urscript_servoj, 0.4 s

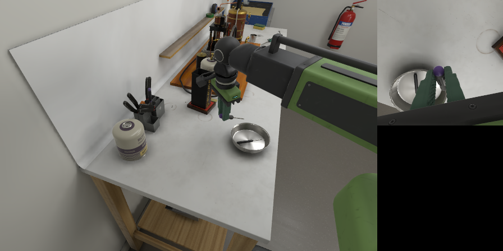R joints -61 86 -9 -89 -74, 379 517 123, 15 -6 -99, 70 71 6, 17. Torso joints 776. Camera -206 435 595, 69 26 -68, 36 -93 1
servoj([-1.0688, 0.086, -0.1558, -1.5489, -1.2910])
rq_move(215)
set_torso([0.776])

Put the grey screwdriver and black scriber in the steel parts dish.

servoj([-1.1349, 0.031, -0.3289, -1.6562, -1.3169])
rq_move(255)
